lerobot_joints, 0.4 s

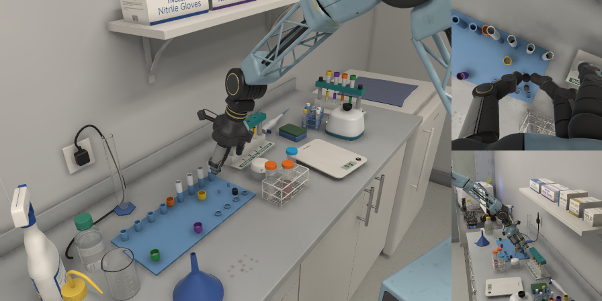R joints -33 27 -16 107 26 30 52, 726 268 1010, 28 20 -94, 60 -80 1, 13, tips 0 -20 176, 30 105 171, 0 16 178, -30 104 172. Torso joints 479. Base. Camera -106 710 1592, 76 -43 -50, -52 -85 -5
{"j1.pos": -33.0, "j2.pos": 26.6, "j3.pos": -16.4, "j4.pos": 106.7, "j5.pos": 25.6, "j6.pos": 30.3, "j7.pos": 51.8, "grip.pos": 9, "thumb_x.pos": 0.0, "thumb_y.pos": -20.3, "thumb_z.pos": 175.8, "index_x.pos": 30.3, "index_y.pos": 104.9, "index_z.pos": 171.5, "middle_x.pos": 0.0, "middle_y.pos": 16.4, "middle_z.pos": 177.9, "ring_x.pos": -30.3, "ring_y.pos": 103.9, "ring_z.pos": 171.7, "t1.pos": 479.4, "forward.pos": 0.0, "left.pos": 0.0, "turn_left.pos": 0.0}

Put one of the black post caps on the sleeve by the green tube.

{"j1.pos": -32.1, "j2.pos": 26.6, "j3.pos": -21.2, "j4.pos": 99.7, "j5.pos": 23.1, "j6.pos": 37.7, "j7.pos": 57.7, "grip.pos": 0, "thumb_x.pos": 0.0, "thumb_y.pos": -14.0, "thumb_z.pos": 173.7, "index_x.pos": 30.3, "index_y.pos": 96.7, "index_z.pos": 175.6, "middle_x.pos": 0.0, "middle_y.pos": 7.3, "middle_z.pos": 174.7, "ring_x.pos": -30.3, "ring_y.pos": 96.6, "ring_z.pos": 175.4, "t1.pos": 479.3, "forward.pos": 0.1, "left.pos": 0.0, "turn_left.pos": 0.0}
